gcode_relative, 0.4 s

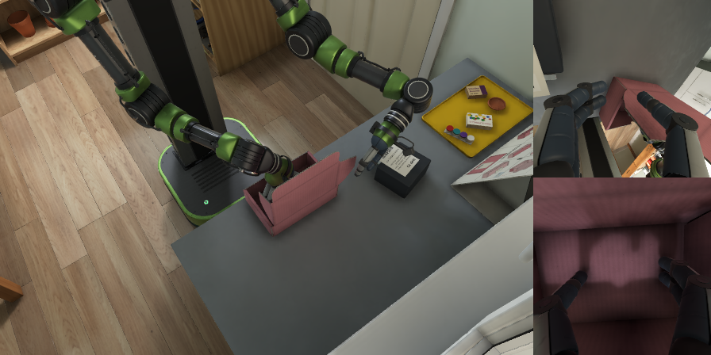R 573 37 741, 33 -2 -94, 1 -100 3, 100, tips 0 -59 145, 12 57 147, -12 59 146. L 670 235 855, 0 -53 -85, 29 -81 51, 42, tips 0 30 146, 12 -29 146, -12 -30 147. Base. Camera 1077 -255 1845, -47 22 -86, 55 83 -9

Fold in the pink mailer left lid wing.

T1 G91 G1 X0.0 Y0.0 Z0.0 A0.0 B0.0 C0.0 S96.8
T1 M100 (middle) 0.0 -1.2 1.1
T2 G91 G1 X-9.9 Y1.8 Z-2.0 A-1.2 B0.2 C0.5 S42.2
